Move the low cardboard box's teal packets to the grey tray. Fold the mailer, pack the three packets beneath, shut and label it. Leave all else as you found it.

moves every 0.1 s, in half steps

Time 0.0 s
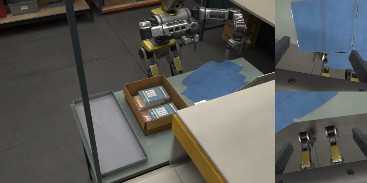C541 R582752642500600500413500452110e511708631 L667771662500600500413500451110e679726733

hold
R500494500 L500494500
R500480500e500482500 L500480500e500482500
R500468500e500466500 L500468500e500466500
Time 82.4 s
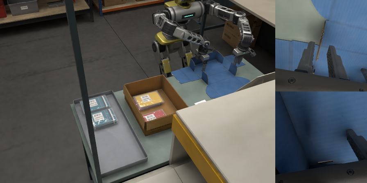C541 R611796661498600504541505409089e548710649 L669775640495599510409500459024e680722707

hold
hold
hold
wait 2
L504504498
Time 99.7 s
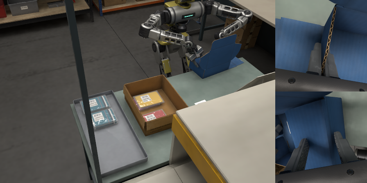C541 R607777644547588505423544454044e510716651 L658794665523586455411500455003e702730732

R502534499478508536500e566460488
R502538499475508534495e568466492
R497534499471508531500e565468495
R499534498468510526494e566474497
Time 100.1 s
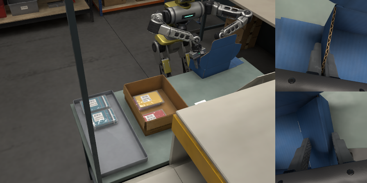C541 R607783644523596483413513453035e524707650 L658794665523586455411500455003e702730732

R495532496466510518500e558480499
R496532497465508507489
R493530495466504495500
R495528498476500488490
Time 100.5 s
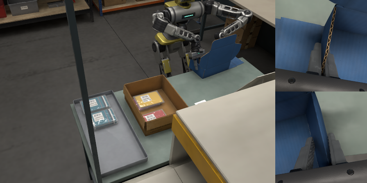C541 R605787642520588457410499456022e533705650 L658794665523586455411500455003e702730732

R490530498489502492500
R493530499497502499500
hold
hold
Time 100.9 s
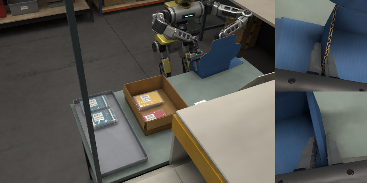C541 R605790643523586455411501455018e532707649 L658794665523586455411500455003e702730732

hold
hold
hold
hold
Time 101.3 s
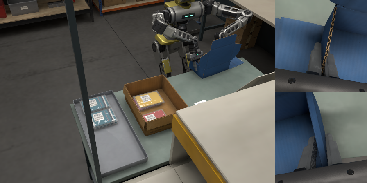C541 R605790643523586455410501456017e532707649 L658794665523586455411500455003e702730732

R499508485501498502504
R502506474501494502496 L497516499
R503506476499496503496 L499508498
R500504487499500503496 L502500499
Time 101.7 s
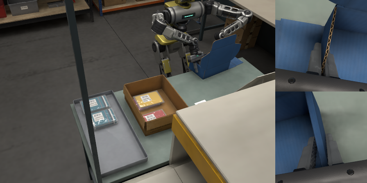C541 R605791639524587457412501452019e531708649 L658794665523586455410500455003e702730732

R497506495498502501496
R498504496498502501496
R496504497 L500498500
R496504497499500503496
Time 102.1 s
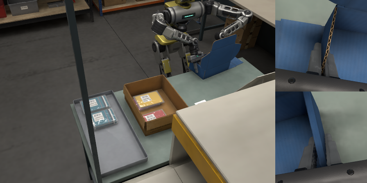C541 R605791639524587456412501453015e531708649 L658794664522586455410500456003e702730732

Re505494502
R499504498498502501496
L500500500
R499504498499502503506
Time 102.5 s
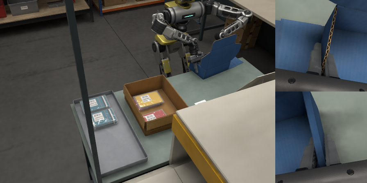C541 R605791639525587456412501452013e531707649 L658794664523586455411500455003e702730732

R499510498
R499516498498502501506
R499524498
R501530497
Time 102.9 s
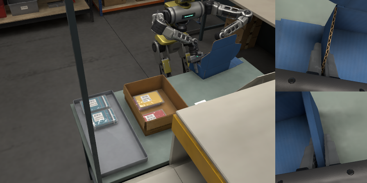C541 R605792639525586456412501452012e531708649 L658794665523586455411500455003e702730732

R500534496
R500538496e510532493
R502538495498502501506
R502534495496502502510
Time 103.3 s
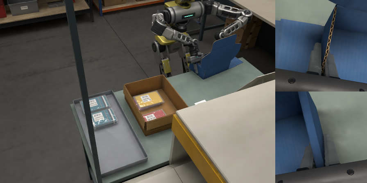C541 R605793639524587458412501453012e531709648 L658794665523586455411500455003e702730732

R502532495496500500500 L500500496500502500500
hold
hold
hold
R503530492494502501496 L499500498
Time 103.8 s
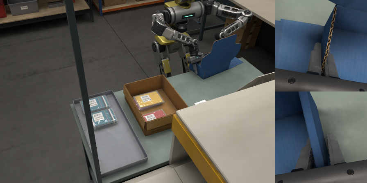C541 R605793639524588458412501452023e531710648 L658794665523587455411500455003e702730732

hold
R503530492493502499496
hold
hold
hold
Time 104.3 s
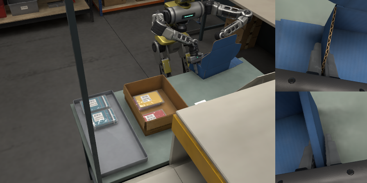C541 R605793639524588458412501452015e531710648 L658794665523587455411500455003e702730732

R499510494493498499500
R496492493493494499496
R496490493493496499500 L499500498
R500494496495498498497
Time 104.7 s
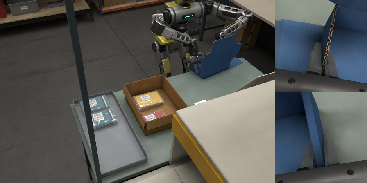C541 R604792639525587458414500449011e529709649 L658794664522586455410500456003e702730732

hold
R502498499497500499497
hold
R500500496 L499504498
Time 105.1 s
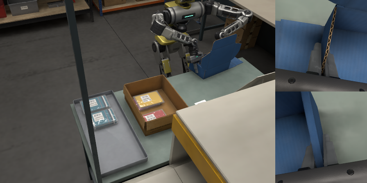C541 R604792639525587457414500449009e529709649 L658794664522586455410500456003e702730732

R494500488 L494504489
R486500478 L486504478
R478500466e467510501 L478504466
R472500456e454520502 L472504456
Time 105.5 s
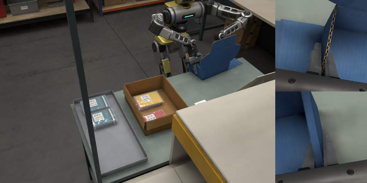C541 R602792634525587457414500449009e525710649 L655794660522586455410500456003e699730728

R464500444499502498500 L464504444502502499500
R457500435e446522508 L459504434
R450500427e440526511 L452504426500502500500
R446500422497502499500 L449504420
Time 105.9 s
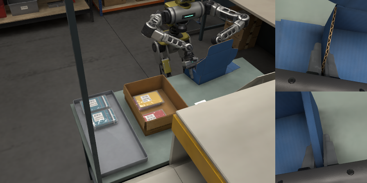C541 R592791621525587458414500450009e513714651 L646794646521587455410500457003e689731715

R449500423 L452504421e433506440
R454500429 L455506427e436506450
R461500442497502499500 L463504438500502500500e443506460
R469500453 L470504450e453508470
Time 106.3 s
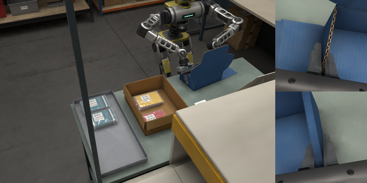C541 R582792606524587458413500450009e507716653 L636794631521587455409500458003e676732704

R476498463496502497500 L478504462e465506480
R482498473 L483504473e472504485
R492498484 L493504486
R499500494497500499513
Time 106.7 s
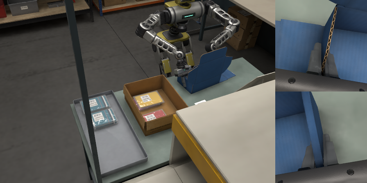C541 R578792600524587457413500451009e505716653 L632794624521587454409500458003e670733701

R499500498
hold
hold
hold
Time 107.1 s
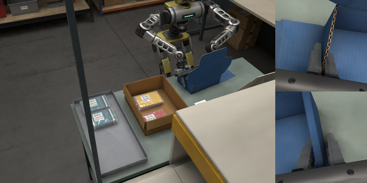C541 R578791600524587456413500451022e505716653 L632794625520587455409500458003e670733701

hold
hold
hold
R499502503
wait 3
R498502501500500500496
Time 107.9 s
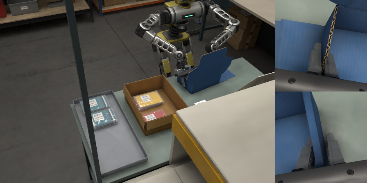C541 R578791600524587456413500451022e505716653 L632794625520587455409500458003e670733701

hold
hold
R499502498500500500496
hold
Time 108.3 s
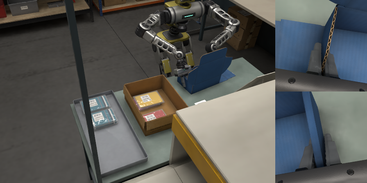C541 R578791600524587457413500451014e505716653 L632794625520587455409500458003e670733701

R499502498500500500496
hold
R499500498498500501497
hold
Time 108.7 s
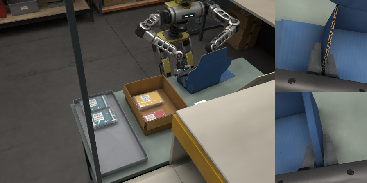C541 R578791600524587457413500451009e505716653 L632794625520587455409500458003e670733701

hold
hold
R499502498499500498497
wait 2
R499508498
R499514498e499518498
R500522496e501520497
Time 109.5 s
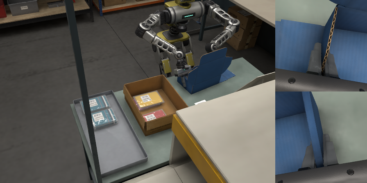C541 R578792600524587457413500451009e504717653 L632794625520587455409500458003e670733701

R500528496e503520496 L501500497
R500536496e503520496
R499540494e504522495
R499542494501502502506 L500502496
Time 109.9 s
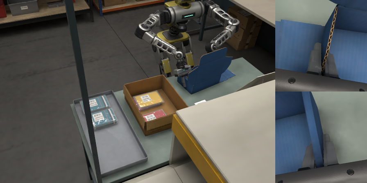C541 R578792600525586456413500451009e504719653 L632794625521587455409500458003e670733701

R497542495501502502510
R498540496501502502504
R499534494498502501496
hold
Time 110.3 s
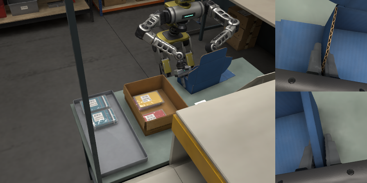C541 R578793600524587457413500451015e504719653 L632794625521587455409500458003e670733701

R499532494497500499500
hold
hold
hold
R500532491496502500496
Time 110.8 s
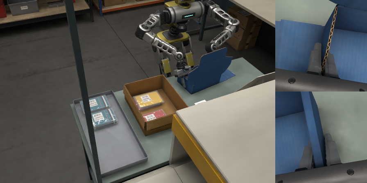C541 R578793601524587458413500451015e504719653 L632794625521587455409500458003e670733701

hold
hold
R498532492496502500497
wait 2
R498534492
R498540492
R498542492
R498542492496502500497
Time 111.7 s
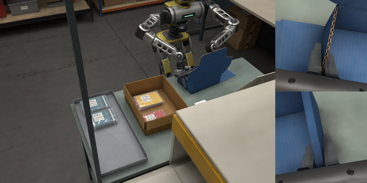C541 R578793601525587458413501451011e504720653 L632794625521587455409500458003e669733701

hold
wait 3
R496534493496502500497
R496526493496500500497
R495520496496500500497
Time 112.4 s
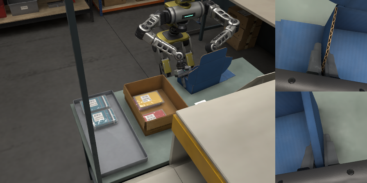C541 R578793600525587458413501451010e504720653 L632794625521587455409500458003e670733701

R495514496496500500497
R495510496496500500497
R498506496
R498506496495500498497
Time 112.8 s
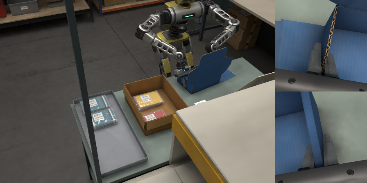C541 R578793600524588458413500451009e504719653 L632794624521587455409500458003e670733701

R498508496
R498514496497500499497
R498520496
R500526496
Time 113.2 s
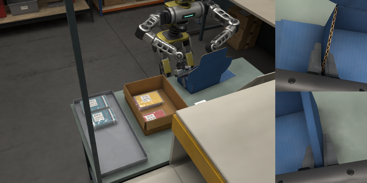C541 R578793600524588458413500451009e504720653 L632794625520587455409500458003e670733701

R499530494
R497530495
R497530495
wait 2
R497536495
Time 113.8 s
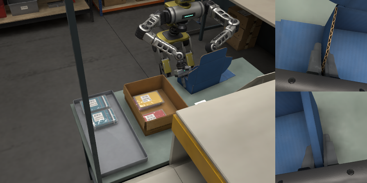C541 R578793600524588458413500451009e504720653 L632794625521587455409500458003e670733701

R496540493
R498544492
R498548492495500498507
hold
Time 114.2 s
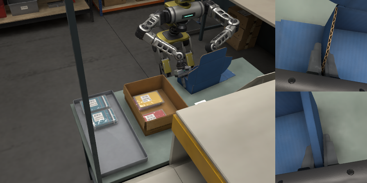C541 R578793600524588458413500451009e505720653 L632794625521587455409500458003e669733701

R496548493
hold
hold
hold
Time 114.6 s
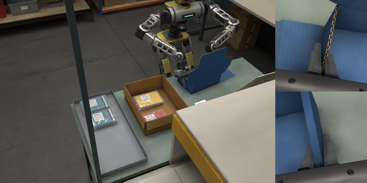C541 R578793600524588458413500451009e505720653 L632794625521587455409500458003e669733701

hold
R497532495 L500498496500500500517
R498520496e498500501 L499490498
R498518496e498500501 L490462516507498505500
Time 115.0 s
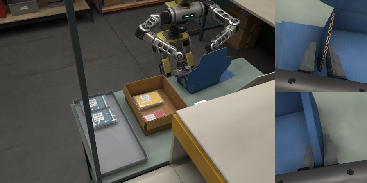C541 R578793601524588459413500451009e505719653 L632792625521587455409500458020e670732701

L485436540516496510500
L496428549521494509500
R498518496 L515436555523494510500
L544456554524496512500e544470529
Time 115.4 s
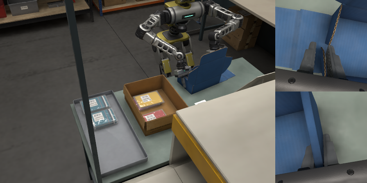C541 R578793601524588459413500451009e505719653 L633776637515594470411499455020e675725704

L567474551522496511480
L580486551522494511500
L580492549523496510500
L576516542521498509500
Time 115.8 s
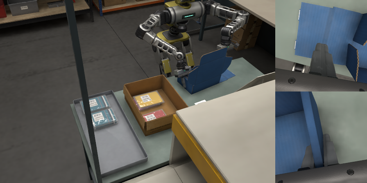C541 R578793601524588459413500451009e505719653 L650773647508599485412499452000e687723713

L572540535519498510500
L568562527518498509500
L559570521515498508500
L541570514512500505500e510528515
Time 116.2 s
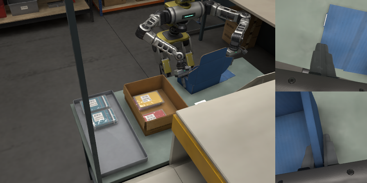C541 R578793600523588459413500451009e505719653 L664787654501600498413500451000e694730720

Re494512501 L526564507508500503500e504522507
L513552502
L504538500
L501518497
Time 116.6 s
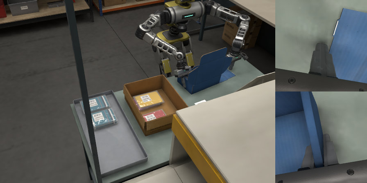C541 R578793600524588458413500451009e505719653 L667797654500600500413500451000e694734721

hold
hold
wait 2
L491502496
L485504492
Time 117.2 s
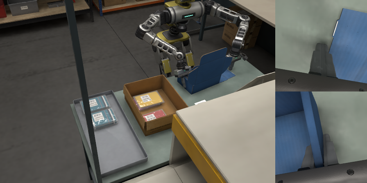C541 R578793600523588458413500451009e505719653 L666797654500600500413500451000e693735720

L487500493
L495496496
L495492496
L494486497
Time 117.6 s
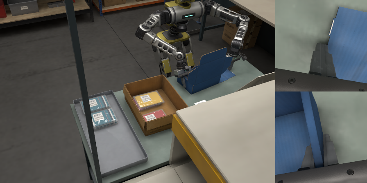C541 R578793600523588458413500451009e505719653 L665796653501600500413501450000e693734719

L494480497
L491476496
L487472493
L484468490
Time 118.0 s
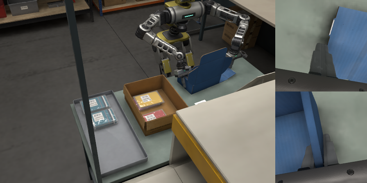C541 R578793600523588458413500451009e505719653 L664791653501600500413501450000e692732719

L477466487
L472466485
L468470483
L466476482498502505500
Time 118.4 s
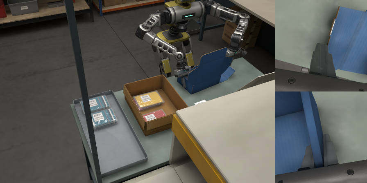C541 R578793600523588458413500451009e505719653 L660784651501600500413501450000e690729716

L465492480492502515500e497496495
L462512479486500525500e507514510
L466526482483500529500
L476522483483500527500
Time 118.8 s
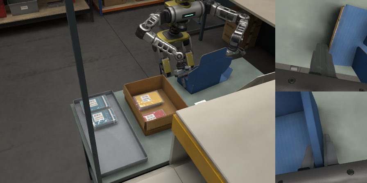C541 R578793600523588458413500451009e505718653 L654784647486599492414484451000e691731717

L481504485482502525500
L483482480480502522500
L483468475479502516500
L480464470479500511520
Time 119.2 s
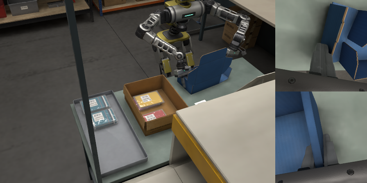C541 R578793600523588458412500452009e505718653 L650781643471593478418464456000e694735722

L479466468480500506500
L481472467483500502525
L475478466485500501500
L471486466488500502520
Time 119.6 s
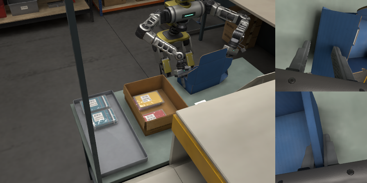C541 R577793600522588458412499452009e505718653 L645774637468588466419456462040e693734720

L465496467491502505500
L459506469495502507500
L455512474496500509500e483504480
L455514478496500509496e484508481
